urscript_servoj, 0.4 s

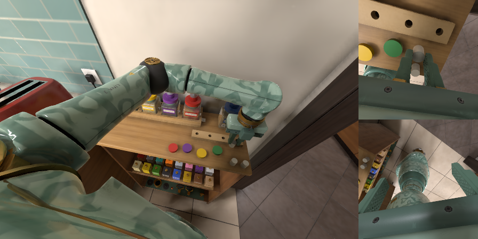R joints 160 74 -110 124 -116 151 -159, 299 -340 323, 0 -1 -100, -49 -87 1, 110. L joints 97 5 -95 85 121 -103 129, 463 -40 65, 0 0 -100, 28 -96 0, 20. Torso joints 310. Base. Head 27 48. Camera 147 36 464, 59 31 -74, 46 -89 0
servoj([2.7936, 1.2995, -1.9125, 2.1708, -2.0178, 2.6319, -2.7687]) # right
rq_move(0) # right
servoj([1.6881, 0.0795, -1.6499, 1.4771, 2.1116, -1.7972, 2.2447]) # left
rq_move(208) # left
set_torso([0.310])
set_base([0.000, 0.000, 0.0000])
set_head([0.4770, 0.8385])

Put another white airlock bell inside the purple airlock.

servoj([1.8236, 0.2585, -1.6192, 1.5965, 2.2777, -1.8818, 2.2196]) # left
rq_move(214) # left
set_base([0.000, 0.000, 0.0002])
set_head([0.4760, 0.8383])
